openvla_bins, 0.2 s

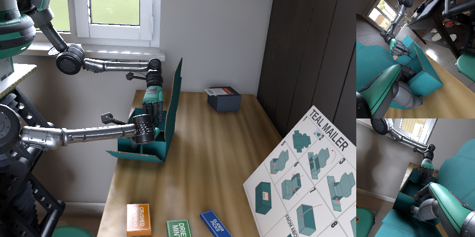R -136 87 1033, -28 68 68, 19 -65 73, 0, tips 17 40 123, 25 53 126, 6 53 126, -10 43 56, -22 42 50. L -104 15 1228, 5 97 24, 10 -24 96, 49, tips 15 -18 124, 21 -84 125, 4 -80 125, -13 -79 122, -28 -81 109. Base. Camera 1419, 5 -90 -43

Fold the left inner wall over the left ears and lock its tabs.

128 128 128 128 128 128 2 128 128 128 128 128 128 128 128 128 128 128 128 128 128 128 129 128 131 133 126 140 111 128 126 128 128 130 128 128 129 128 128 130 128 128 130 128 128 128 128
